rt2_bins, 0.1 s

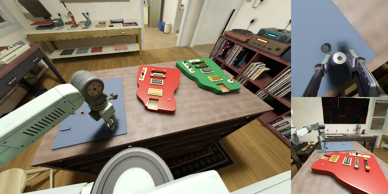R 493 95 28, 0 0 -100, -70 -72 0, 42. Base. Head -14 48. Camera 233 -19 466, 65 -16 -74, -24 -97 0

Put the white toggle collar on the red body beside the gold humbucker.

0 128 128 128 128 128 128 251 128 128 128 128 128
